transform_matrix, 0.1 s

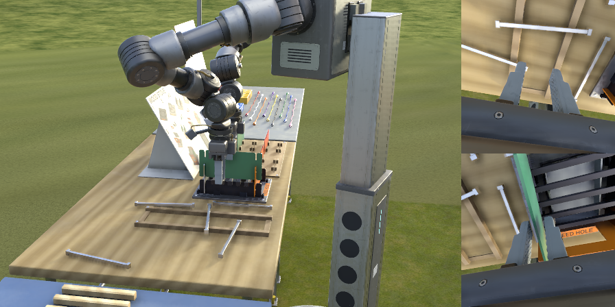R 309 95 145, 0 0 -100, 36 -93 0, 18. L 226 300 146, 0 0 -100, 35 -94 0, 33. Base. Camera -553 1608 708, 47 -83 -31, -87 -50 1
right matrix: 0.935 0.356 -0.001 0.309 0.356 -0.935 0.005 0.095 0.001 -0.005 -1.000 0.145; gripper: 0.018
left matrix: 0.937 0.350 0.000 0.226 0.350 -0.937 -0.001 0.300 0.000 0.001 -1.000 0.146; gripper: 0.033
base: 0.000 0.000 0.000

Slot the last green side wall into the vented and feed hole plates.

right matrix: 0.935 0.356 -0.001 0.310 0.356 -0.935 0.004 0.094 0.001 -0.004 -1.000 0.159
